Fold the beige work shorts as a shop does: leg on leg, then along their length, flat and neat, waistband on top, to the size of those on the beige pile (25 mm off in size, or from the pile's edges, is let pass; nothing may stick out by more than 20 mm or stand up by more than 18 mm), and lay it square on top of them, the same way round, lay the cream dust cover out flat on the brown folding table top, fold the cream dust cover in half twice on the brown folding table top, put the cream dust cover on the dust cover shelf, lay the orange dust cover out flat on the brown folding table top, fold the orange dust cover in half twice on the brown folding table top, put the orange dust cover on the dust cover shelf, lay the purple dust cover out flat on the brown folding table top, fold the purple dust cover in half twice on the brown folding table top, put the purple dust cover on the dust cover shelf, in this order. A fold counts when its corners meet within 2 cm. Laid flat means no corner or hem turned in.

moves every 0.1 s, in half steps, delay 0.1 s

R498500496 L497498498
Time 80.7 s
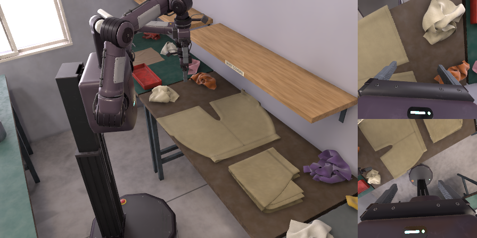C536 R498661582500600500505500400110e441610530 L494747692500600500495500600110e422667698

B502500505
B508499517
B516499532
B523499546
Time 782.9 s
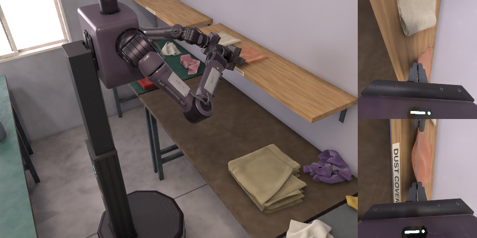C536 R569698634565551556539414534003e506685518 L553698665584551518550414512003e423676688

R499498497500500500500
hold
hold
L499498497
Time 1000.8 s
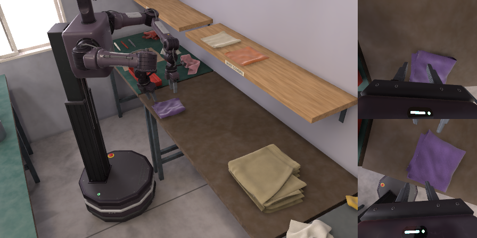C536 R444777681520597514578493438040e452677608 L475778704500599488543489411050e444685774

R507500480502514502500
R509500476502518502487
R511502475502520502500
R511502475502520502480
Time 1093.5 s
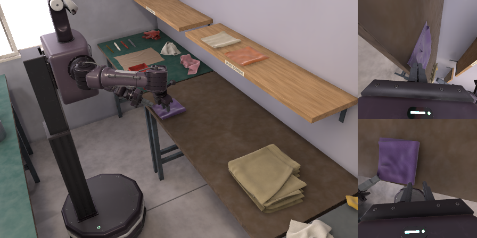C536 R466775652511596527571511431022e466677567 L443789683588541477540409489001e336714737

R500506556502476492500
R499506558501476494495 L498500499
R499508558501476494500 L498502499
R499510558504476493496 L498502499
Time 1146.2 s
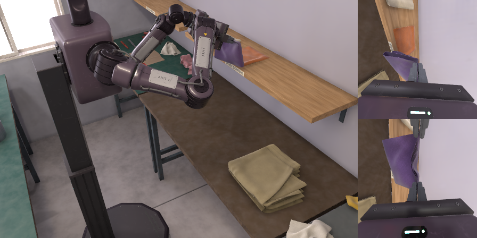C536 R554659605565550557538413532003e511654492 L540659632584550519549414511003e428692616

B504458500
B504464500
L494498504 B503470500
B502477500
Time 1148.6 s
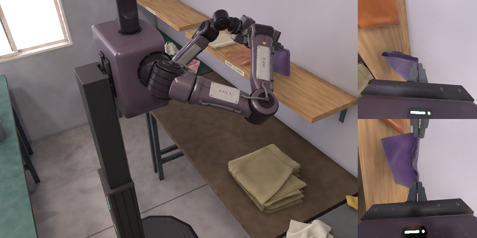C536 R599659583565550557538413533003e554654472 L585659611584551519549414511003e471692596

hold
hold
hold
hold
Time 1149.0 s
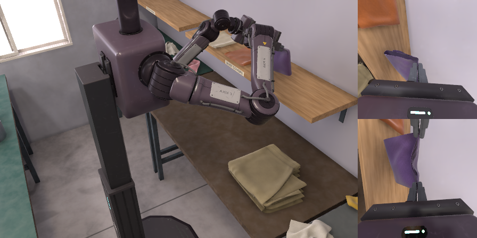C536 R598659582566550557538413532003e554654472 L584659611584550519549414511003e471692596

hold
hold
hold
R504496505 L504498505
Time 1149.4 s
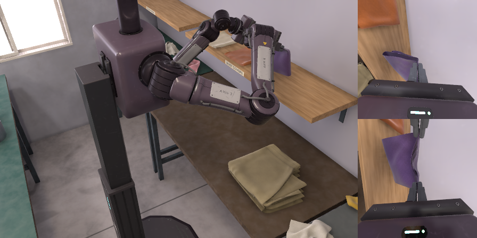C536 R598659583566550557538413532003e554654472 L584659611584550519549414511003e471692596

R518498509501500498500 L517498511501500498500
R530500516502500496500 L531498518500500496500
R541500521 L540500523500500496500
R544500525502500496500 L542500524502500496500
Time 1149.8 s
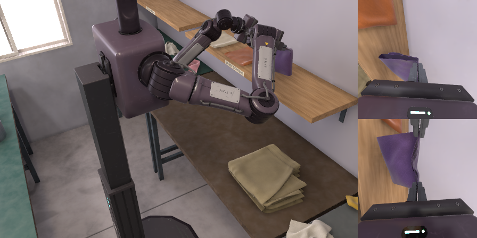C536 R604659585566549557537413532003e554653474 L590659614585549519548413511003e474689598

R542500524 L540500523502500496500
R538500522 L540500523
R537498519 L540500523499500497500
R539500520 L540502523
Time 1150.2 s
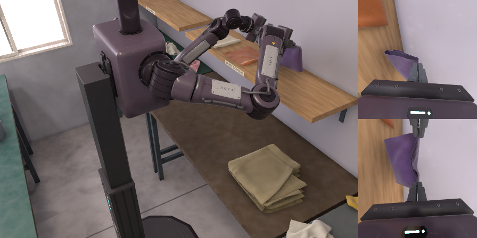C536 R614660591567548557536412531003e555651478 L600659619586547519546412511003e479684601

R540504523 L540504523
R540506523 L540508523
R538510522 L538512522
R536516518 L536516521
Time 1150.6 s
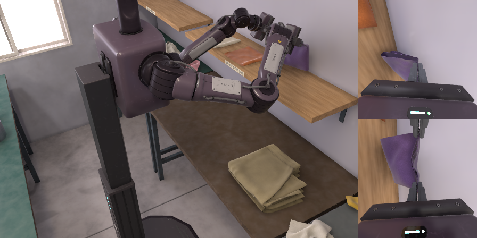C536 R624661596567548557536412531003e555649484 L610662624586547519546412511003e484678603

R533520515 L531518518
R521518511 L521516511
R509512505 L511510505
R500504500 L500504500
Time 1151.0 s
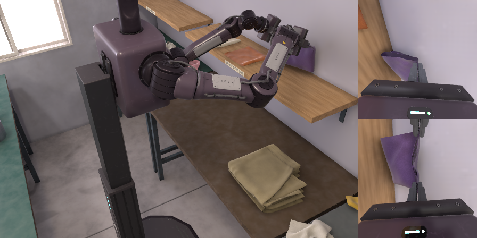C536 R631666599567547557536412531003e555649488 L617666628586547519546412511003e487675604

R496502498
R493502496 L490502497
R487506495 L488506496
R484510492 L485510494
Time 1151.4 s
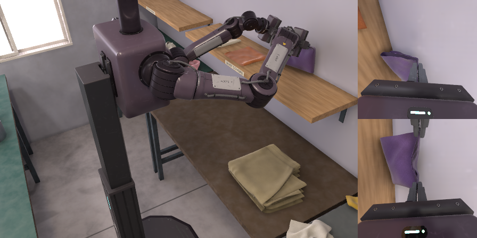C536 R631667599567547557536412531003e555650487 L617667627586547519546412511003e486676604

R480510490 L480512492
R479510489 L479512489e490514493
R476510490 L477510488e491514491
R476510490 L477510488
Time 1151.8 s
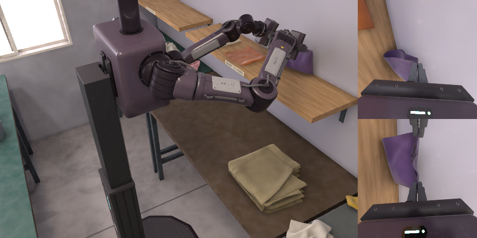C536 R627669597567547557536412531003e555652484 L613670625586547519546412511003e482681602

R479512489 L478512491
R480514490 L480514492
R480514492 L480516492
R480514492499500502500 L481516493501500503500
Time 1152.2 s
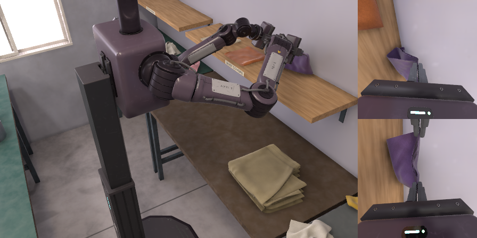C536 R623672595567547557535412531003e554654480 L609673623586547519546412511003e478685602

R482514491 L482514491
R488510494 L486510493499500502500
R490506497 L488508496
R494502499
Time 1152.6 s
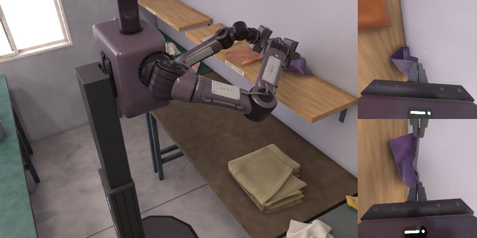C536 R620675593567548557536412531003e553656478 L606676622586548519547412511003e476687602

R496500498499500502500
hold
hold
hold
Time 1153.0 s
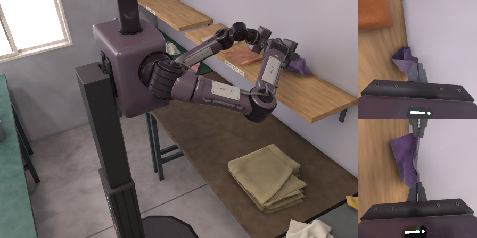C536 R620676593566549557537413532003e553656478 L606676622585548519547412511003e476687602

hold
R496496500 L496496498
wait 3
R490502497 L490502497
R485508494 L485508494
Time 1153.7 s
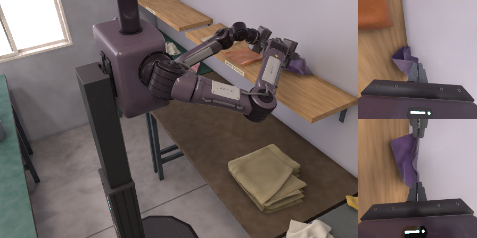C536 R620676593566549557537413532003e553656478 L606676622585548519547412511003e475687602

R480514490 L480514492499500502500
R477516488497500501500 L476518490
R474520489 L475518487
R474522489 L475522487501500503500
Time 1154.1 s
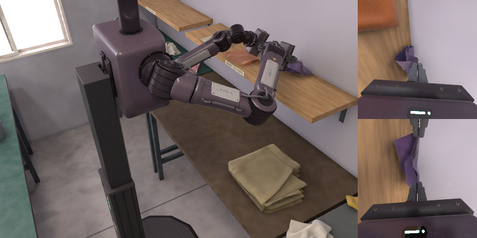C536 R616679591566549557537413533003e552658475 L601680620585549519548413511003e471690601

R475522487 L474520489
R477520488499500502500 L474520489499500502500
R476522490 L477522488
R476520490e498502490 L477520488
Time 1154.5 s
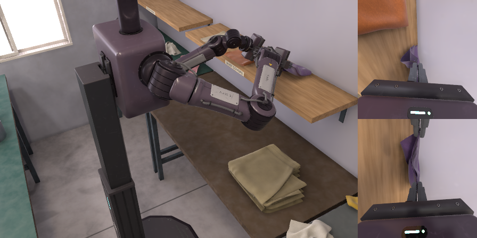C536 R611685589566550556538414533003e551660471 L596685617584550519549414511003e466693601

R475520487499500502500 L476522490499500502500
R475520487 L476520490
R475522487 L474520489e481510493
R474522489 L474520489
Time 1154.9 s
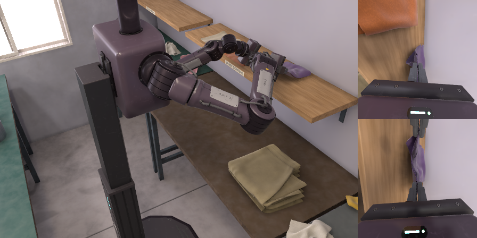C536 R606690586565551556539414533003e550661468 L592689615584551519550414512003e460696600

R474520489 L475520487
R474518489 L474520489
R472516488 L472518488
R473516486 L472516488
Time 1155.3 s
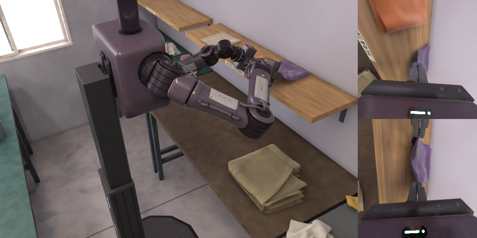C536 R600694584565551556539414533003e549663464 L586694612584551519550414512003e454699600

R472514485 L472516485
R471514487 L474514485
R478510491 L479510489
R487506495 L486506493
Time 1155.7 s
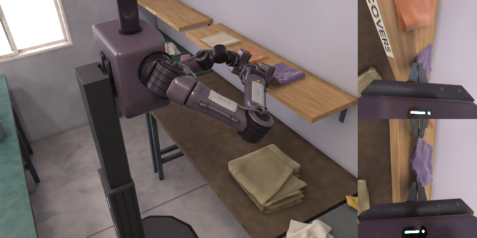C536 R595698581565551556539414533003e548663461 L581698609584551519550414512003e448700601

R493502496 L492502498
hold
hold
R497498501
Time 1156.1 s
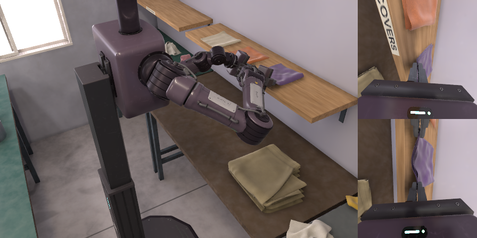C536 R594698580565551556539414533003e547664460 L580698609584551519550414512003e448700601

hold
hold
R497498501500500500514 L498500499500500500515
R497498501500500500509 L498500499500500500509
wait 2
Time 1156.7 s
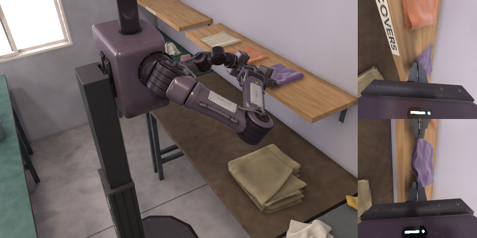C536 R594698580565551556539414533003e547664460 L580698608584551519549414512009e448700601

hold
hold
R498496499500500500508 L497496501499500502508
R500494500 L500494500
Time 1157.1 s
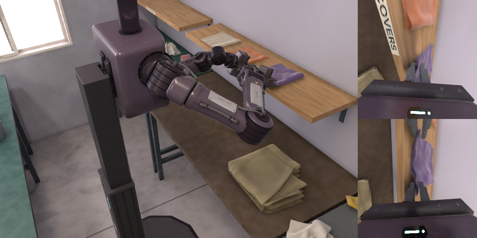C536 R594698580565551556539414533012e547664460 L580698608584551519550414512012e448700601

R499492502500500500516 L502492501500500500516
R501490503 L502490501
R503490504 L502490501
R501490503 L502492501
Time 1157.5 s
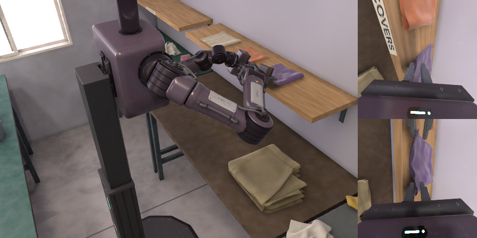C536 R595697581565551556539414533027e548663461 L581697609584551519550414512028e450700601

R500492500 L499492502
R501496498 L496494503
R501498494 L495498506
R499498488 L491498509
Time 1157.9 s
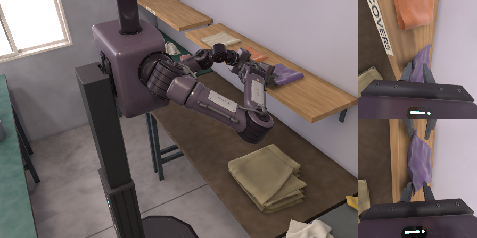C536 R595696581565551556539414533028e548663461 L581696609584552519550414512028e450700600

R501498485 L487498511
R501498485 L486498513
R502498483 L488498514
R502498483 L486498513
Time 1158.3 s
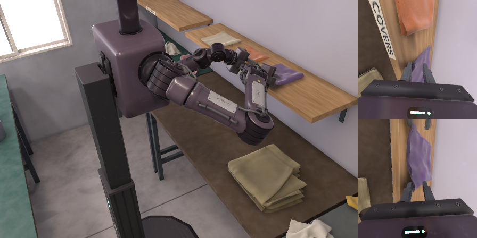C536 R596696578565551556539414533028e547662458 L579696612584552519550414512028e448700600

R502498483 L485500512e495504493
R500498482 L484500514e495504493
R497494483 L483494511e496502495
R494490481 L483488507e497502496
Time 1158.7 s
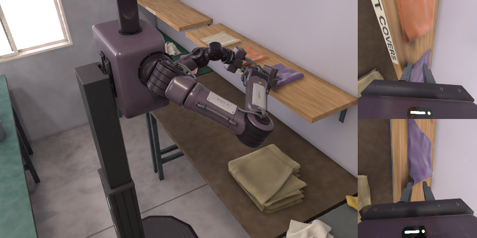C536 R597695574565551556539414533028e546661454 L576696615584552519550414512028e446701599

R489482483498500499507 L479482501500498500507e496502494
R482474482 L474474498
R476470481500500500512 L470468493500500500512
R469472482 L465472489
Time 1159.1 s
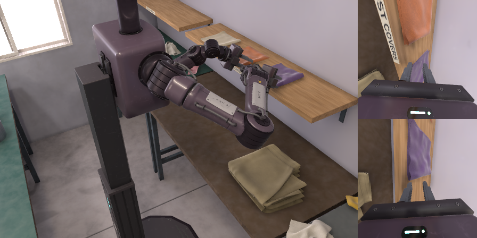C536 R595691570565551556539414534028e545660450 L572691615583552519550414512036e444702597

R469472482 L464474486
R468474484 L467474485
R472478485 L471480487
R480486492 L480486492
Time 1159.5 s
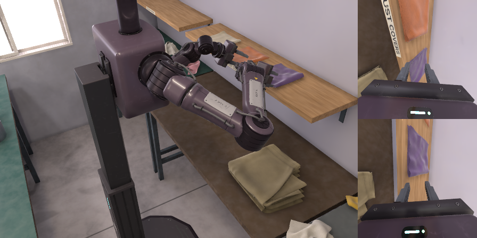C536 R588685566565551556539414534040e544658447 L565686612583552519550414512040e440703595

R488492496 L488492496
hold
hold
hold
